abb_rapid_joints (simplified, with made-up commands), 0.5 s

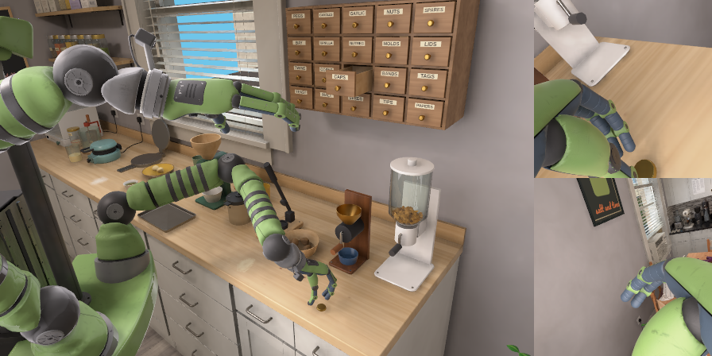R joints -20 -16 -7 90 -21 41 53, 549 -303 712, 55 57 -62, 81 -56 20, 118, tips 15 -28 141, 23 110 144, 6 110 144. L joints 15 72 53 98 59 -79 -74, 690 32 43, 5 2 -100, -94 -35 -6, 38, tips 15 -14 146, 23 -67 144, 6 -67 144. Torso joints 586. Camera 555 -899 888, 1 91 -41, 100 -4 -7
T_ROB_R: MoveAbsJ [-19.8,-15.9,-7.4,89.9,-20.8,40.9,53.2], v10, fine, tool0;
T_ROB_R: g_MoveTo 118.1;
T_ROB_R: Set_thumb [15.1,-27.7,140.8];
T_ROB_R: Set_index [23.2,110.2,143.8];
T_ROB_R: Set_middle [6.2,110.4,143.8];
T_ROB_L: MoveAbsJ [14.9,71.8,52.7,98.5,58.8,-79.2,-73.9], v10, fine, tool0;
T_ROB_L: g_MoveTo 38.3;
T_ROB_L: Set_thumb [15.3,-13.9,146.4];
T_ROB_L: Set_index [23.5,-67.2,144.0];
T_ROB_L: Set_middle [6.2,-67.4,143.8];
Set_torso [586.0];

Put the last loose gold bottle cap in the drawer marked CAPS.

T_ROB_R: MoveAbsJ [-19.8,-16.0,-7.4,90.1,-20.8,40.8,53.2], v10, fine, tool0;
T_ROB_L: MoveAbsJ [16.0,75.2,53.7,92.2,63.8,-75.7,-80.4], v60, fine, tool0;
T_ROB_L: Set_thumb [15.1,-13.5,146.5];
T_ROB_L: Set_index [23.5,-67.1,144.0];
T_ROB_L: Set_middle [6.2,-67.7,143.9];
Set_torso [586.9];
